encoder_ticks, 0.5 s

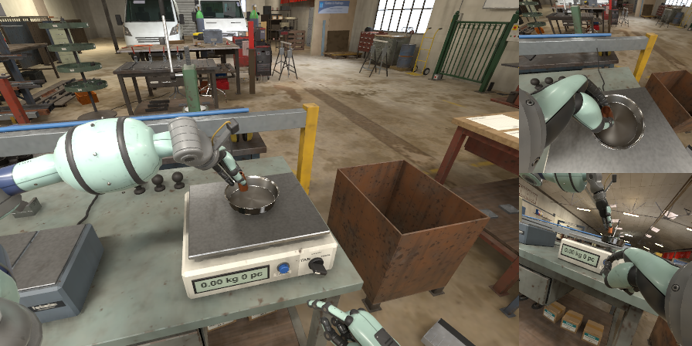R joints 41 39 -82 111 -137 5 -158, 402 67 40, 1 67 -74, 49 64 59, 0, tips 33 78 95, 29 109 121, 6 40 64, -10 38 59. L joints 55 79 -52 124 49 -72 111, 543 369 231, 38 -39 -84, -62 -78 8, 16, tips 15 -30 124, 21 -61 125, 3 -61 125, -12 -56 122. Torso joints 492. Camera 126 48 578, 71 45 -54, 53 -85 -1
2514,2494,1121,3308,491,2107,249,0,33,78,95,29,109,121,6,40,64,-10,38,59,2675,2941,1458,3459,2600,1227,3311,16,15,-30,124,21,-61,125,3,-61,125,-12,-56,122,492

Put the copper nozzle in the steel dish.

2515,2495,1120,3309,491,2107,249,0,33,78,94,29,109,121,6,41,64,-10,38,59,2704,2848,1417,3390,2548,1209,3311,1,17,-45,119,20,-51,121,4,-55,123,-12,-56,122,491
